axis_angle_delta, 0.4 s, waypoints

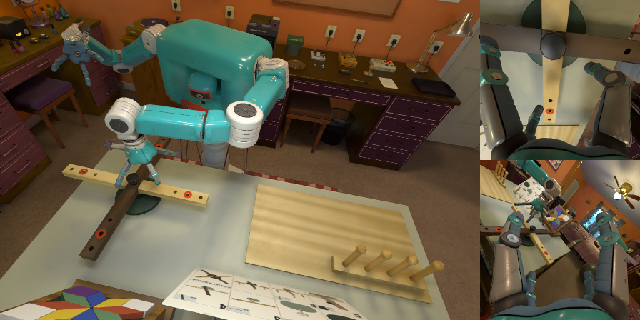R 373 -311 1114, 57 82 -7, 82 -57 -8, 126, tips 0 -73 123, 72 0 123, 0 72 123, -72 0 123. L 502 88 938, -8 5 -100, -37 -93 -2, 92, tips 0 55 123, 96 0 108, 0 -50 123, -96 0 108. Base. Camera 802 525 1510, -63 -29 -72, -49 87 8

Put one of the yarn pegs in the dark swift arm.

right position: 0.0 0.0 0.1
left position: -4.6 9.0 0.3; rotation: 0.23 0.46 -0.86 15.8; gripper: 6.4; thumb: 0.0 -1.1 0.0; index: 0.0 0.0 0.0; middle: 0.0 1.9 0.0; ring: 0.0 0.0 0.0
base: 0.0 0.0 0.0
